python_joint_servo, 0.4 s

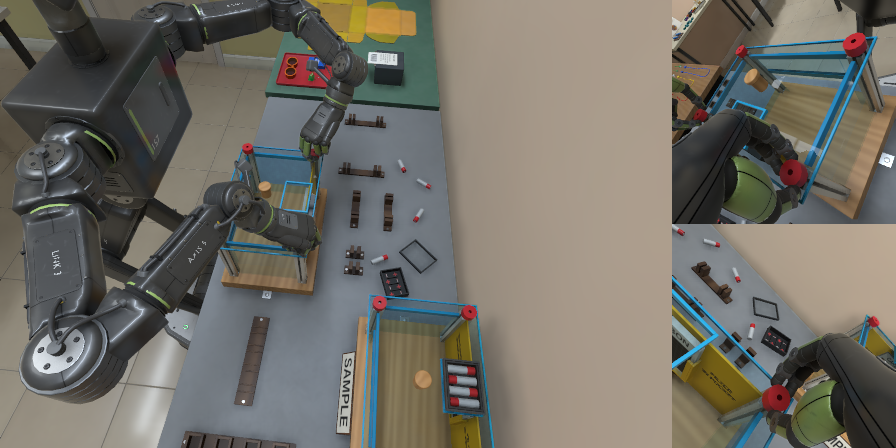R joints 89 63 -92 134 54 -69 64, 418 -188 212, 0 1 -100, 97 23 0, 19, tips 13 29 124, 24 64 125, 6 61 125, -10 42 56, -22 42 51. L joints 88 37 -90 92 124 -77 -75, 421 90 213, 1 1 -100, 58 81 1, 17, tips 13 -29 123, 25 -64 126, 6 -59 125, -10 -41 57, -22 -41 52. Torso joints 447. Base. Camera 519 -572 892, -3 55 -83, 100 10 3
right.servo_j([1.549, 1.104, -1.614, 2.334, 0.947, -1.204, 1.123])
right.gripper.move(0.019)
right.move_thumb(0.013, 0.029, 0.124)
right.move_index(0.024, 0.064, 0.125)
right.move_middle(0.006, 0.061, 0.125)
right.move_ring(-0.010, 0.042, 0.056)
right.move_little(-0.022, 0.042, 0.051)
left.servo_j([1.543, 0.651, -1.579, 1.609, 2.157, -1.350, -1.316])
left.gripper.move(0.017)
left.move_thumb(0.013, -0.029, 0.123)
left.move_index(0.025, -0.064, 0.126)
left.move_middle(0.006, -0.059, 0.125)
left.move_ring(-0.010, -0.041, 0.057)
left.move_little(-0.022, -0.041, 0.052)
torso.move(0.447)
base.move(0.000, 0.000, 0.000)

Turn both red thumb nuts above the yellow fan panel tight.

right.servo_j([1.502, 0.820, -1.566, 2.301, 0.892, -1.811, 1.905])
right.gripper.move(0.004)
right.move_thumb(0.017, 0.047, 0.118)
right.move_index(0.023, 0.054, 0.122)
right.move_middle(0.005, 0.053, 0.121)
right.move_ring(-0.010, 0.043, 0.056)
right.move_little(-0.021, 0.042, 0.051)
left.servo_j([1.521, 0.419, -1.545, 1.384, 2.122, -1.797, -1.908])
left.gripper.move(0.003)
left.move_thumb(0.018, -0.045, 0.118)
left.move_index(0.023, -0.051, 0.122)
left.move_middle(0.005, -0.050, 0.120)
left.move_ring(-0.010, -0.042, 0.057)
left.move_little(-0.022, -0.042, 0.051)
base.move(0.000, 0.000, 0.001)
